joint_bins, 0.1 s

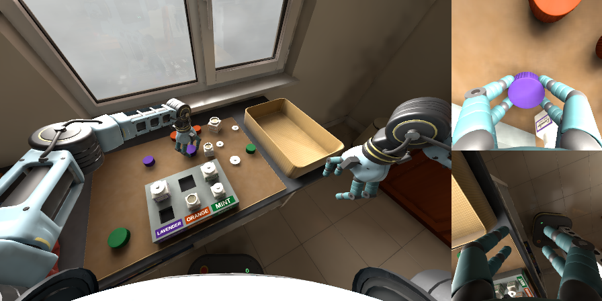R joints 117 93 -108 137 -84 97 39, 324 -323 193, 0 0 -100, -100 -9 0, 53, tips 19 -35 131, 19 34 131, -19 34 131, -19 -34 131. L joints 83 24 -102 61 -88 74 2, 579 165 33, 0 0 -100, 82 -57 0, 35, tips 19 25 130, 19 -27 131, -19 -27 131, -19 26 131. Torso joints 637. Base. Head 0 51. Camera 130 -2 582, 63 0 -78, 0 -100 0

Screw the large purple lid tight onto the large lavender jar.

128 128 128 128 128 128 128 122 128 128 128 128 128 128 128 128 128 128 128 128 137 142 124 154 129 130 175 46 128 128 128 128 128 128 128 128 128 128 128 128 128 128 128 128 128 128
